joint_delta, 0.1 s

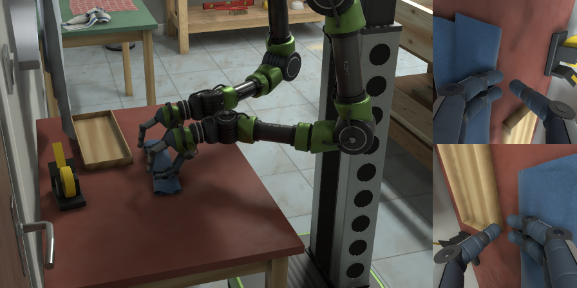R joints -34 -17 108 -80 -34 -99, 511 -72 798, 71 1 -71, -71 0 -71, 7, tips 0 -14 145, 12 11 146, -12 10 146. L joints -31 -19 109 -79 -32 -100, 508 87 798, 71 0 -71, 71 0 71, 7, tips 0 14 146, 12 -11 146, -12 -10 146. Torso joints 565. Base. Camera 704 1567 1650, -22 -86 -46, -97 25 -1

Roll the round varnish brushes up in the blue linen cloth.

R510510513533506459505t500500500i500505502m500505502 L510508513534505459506t500500499i500495502m500494502 B500500500
